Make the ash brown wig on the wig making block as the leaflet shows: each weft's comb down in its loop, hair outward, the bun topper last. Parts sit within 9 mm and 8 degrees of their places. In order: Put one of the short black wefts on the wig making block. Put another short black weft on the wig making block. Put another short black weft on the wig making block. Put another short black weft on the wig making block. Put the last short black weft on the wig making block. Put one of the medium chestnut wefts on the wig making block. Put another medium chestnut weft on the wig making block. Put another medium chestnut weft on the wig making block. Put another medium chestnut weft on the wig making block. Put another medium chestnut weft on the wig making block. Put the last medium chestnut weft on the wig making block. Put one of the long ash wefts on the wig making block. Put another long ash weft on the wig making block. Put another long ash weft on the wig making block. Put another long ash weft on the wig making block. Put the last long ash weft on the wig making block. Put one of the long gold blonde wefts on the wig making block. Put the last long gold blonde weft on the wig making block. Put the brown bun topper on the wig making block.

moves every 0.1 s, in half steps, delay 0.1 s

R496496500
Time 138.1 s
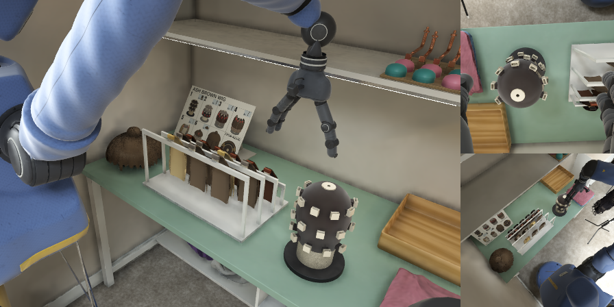C528 R552600458500600500429500570152t500408677i515590678m485590678e485496369

B497500504
B491500513
B482501525
B473501537
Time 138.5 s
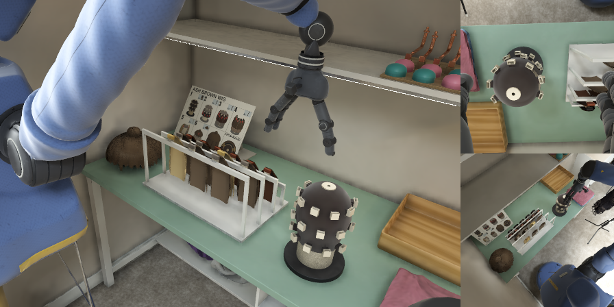C528 R549600464500600500426500568152t500408677i515590678m485590678e485496371

B465501548
B458500558
B453500566
B448500572
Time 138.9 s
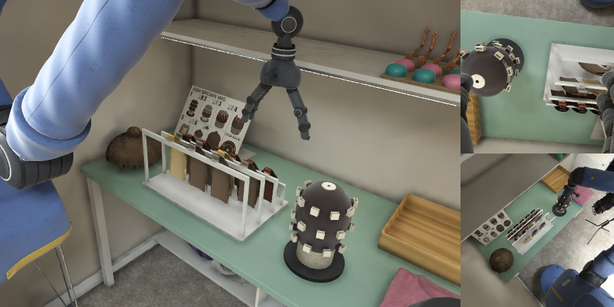C528 R532600484500600500416500554152t500408677i515590678m485590678e485496382

B446500575
B445499576
R498498500 B446499575
B448500572
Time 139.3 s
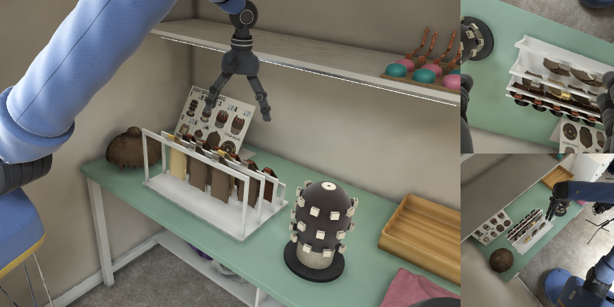C528 R504600506500600500406500534152t500408677i515590678m485590678e481496397

B451500567
B458500559
B464501550
B472501539
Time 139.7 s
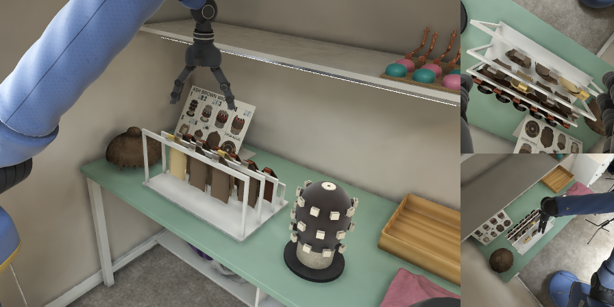C528 R479600519500600500401500516152t500408677i515590678m485590678e476496408

B481500526
B490500514
hold
hold
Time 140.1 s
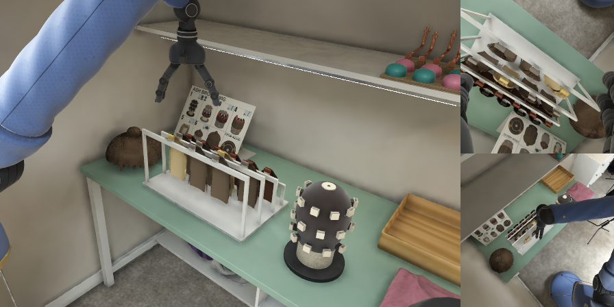C528 R472600522500600500401500511152t500408677i515590678m485590678e474496411

hold
hold
hold
hold
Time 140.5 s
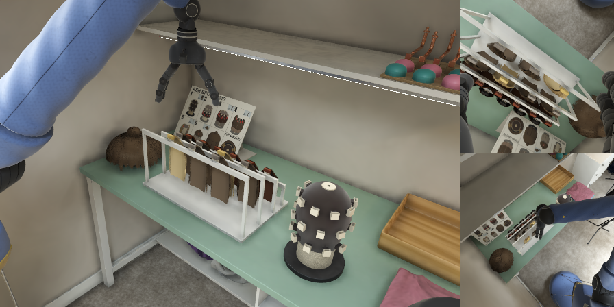C528 R472600522500600500401500511152t500408677i515590678m485590678e475496410

hold
R498494498
R496482498
R496468498
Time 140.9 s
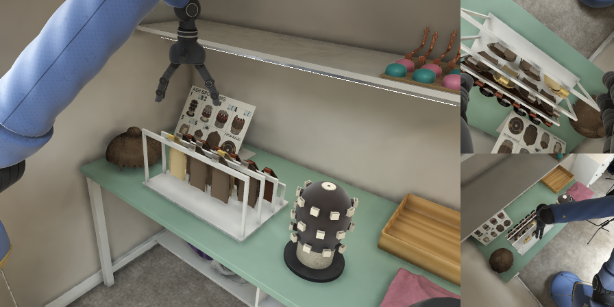C528 R472599522500600500401500511152t500408677i515590678m485590678e474495410

R496454498
R496444498
R498434498
R498430498
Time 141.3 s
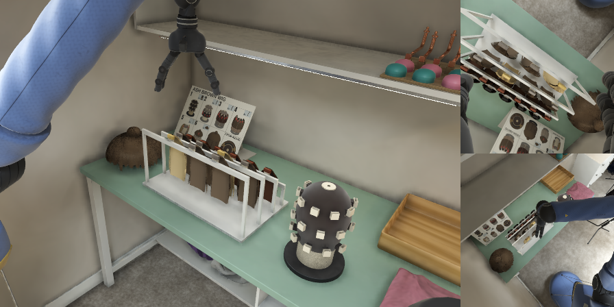C528 R472588522500600500401500511152t500408677i515590678m485590678e468491409

R496434500
R496444500
R498456498
R498468498
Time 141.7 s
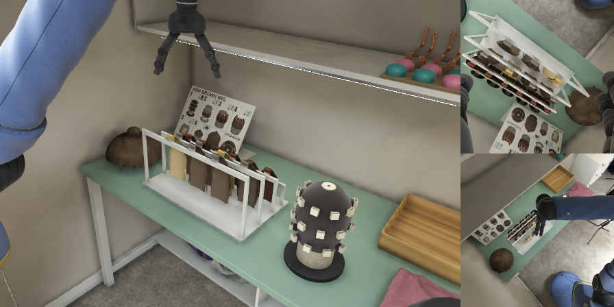C528 R472576522500600500401500511152t500408677i515590678m485590678e462485408

R498482498
R498492498
hold
hold
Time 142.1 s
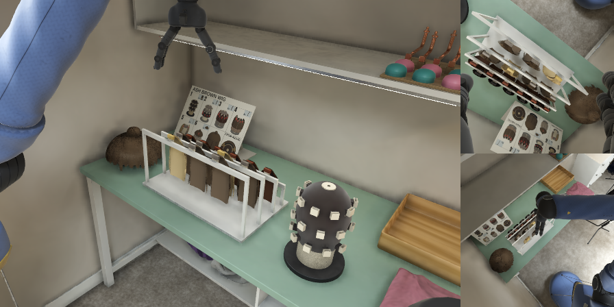C528 R472574522500600500401500511152t500408677i515590678m485590678e460484409

hold
hold
R494496497
R493494495
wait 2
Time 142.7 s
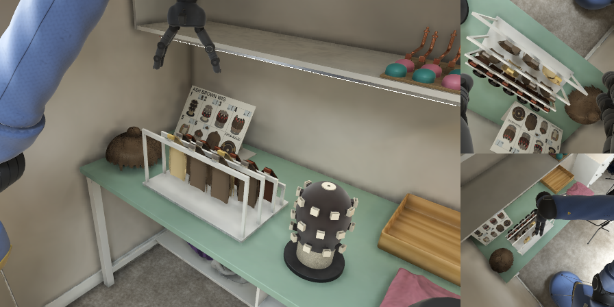C528 R471573521500600500401500511152t500408677i515590678m485590678e460484408

hold
hold
R496506498e504512502
R496520498e504528502
R498536498e505542505
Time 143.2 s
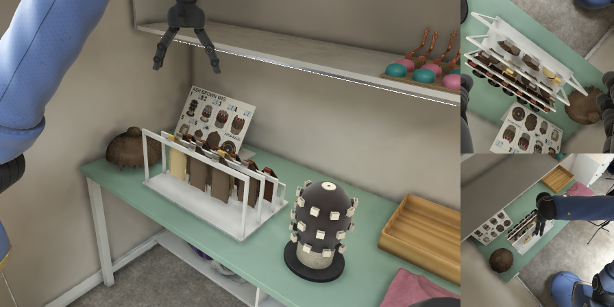C528 R471576521500600500401500511152t500408677i515590678m485590678e460487408

R498546498e510548503
R498550498e512550503
R496542498e508546503
R496534498e504544502
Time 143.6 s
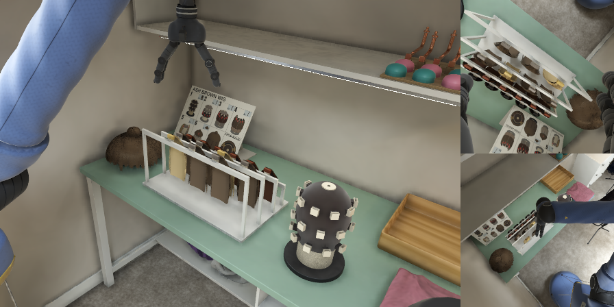C528 R472587521500600500401500511152t500408677i515590678m485590678e461496408

R496534498e504542502
R496536498e503544504
R498540498e503546504
R498538498e501546504
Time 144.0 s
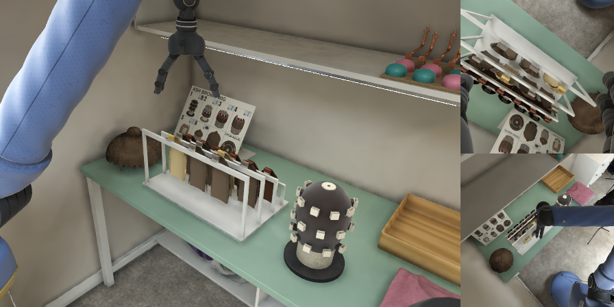C528 R471595521500600500401500511152t500408677i515590678m485590678e461505408

R498528498e498540504
R496512498e498526504
hold
hold
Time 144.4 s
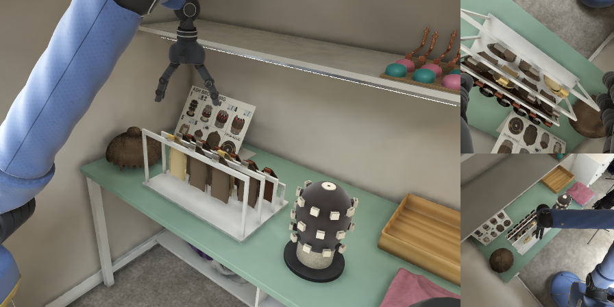C528 R471599521500600500401500511152t500408677i515590678m485590678e460510408

hold
hold
R499502496505506505500t500501500i500499500m500499500
R499504492509514511500t500510500i500490500m500490500
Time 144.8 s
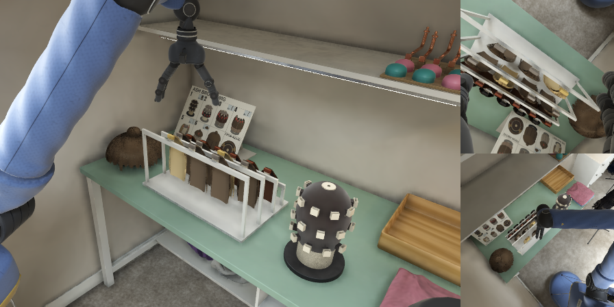C528 R471600521499600501401498513152t500408677i515590678m485590678e462512407

R504506486510522515500t500512500i500488500m500488500
R504506486512526520500t500511500i500489500m500489500
R502504484511534526500t500508499i500490499m500490499e573566447
R504502480508540531500t500507500i500489500m500489500e559560445
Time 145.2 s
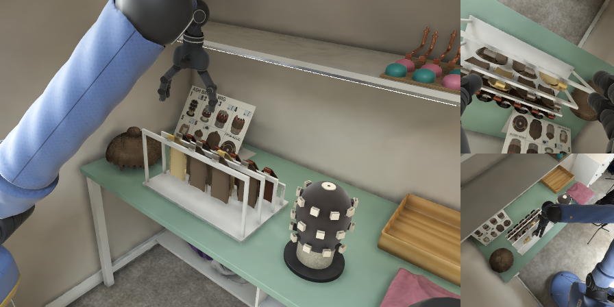C528 R472601519485598511407482532132t500422677i515576679m485576679e476523396

R505496478502544534500t500506500i500489500m500489500e553558450
R505490476495548538500t500506500i500489500m500489500e544552457
R509488479491548541500t500507500i500489500m500489500e544554467
R509486479487546543500t500507500i500489500m500489500e540552473
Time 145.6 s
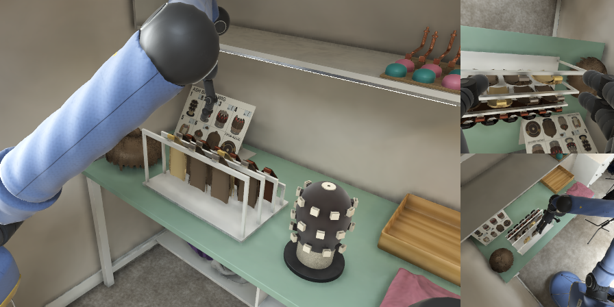C528 R474600514464591518432461562110t500430677i515562678m485562678e485534386

R510484481483544542500t500508500i500489500m500489500e535546480
R510482483479542542500t500509500i500488500m500488500e528540483
R510484483477540543500t500509500i500488500m500488500e530542490
R512484485474538545500t500509500i500488500m500488500e537552494
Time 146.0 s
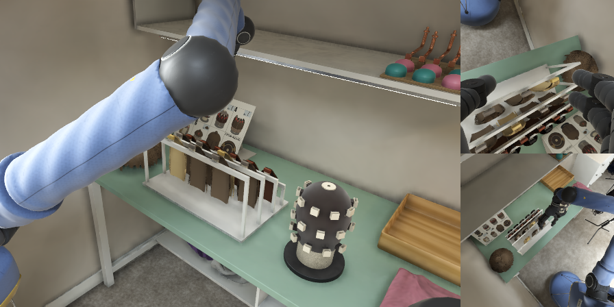C528 R476597511442579521471456585086t500440677i515549678m485549678e492544381

R518484488472532545500t500509500i500488500m500488500e528540503
R526486489468528544500t500509500i500488500m500488500e518524514
R538488489469522539500t500511500i500495500m500495500
R550494488470516533500t500511500i500494500m500494500
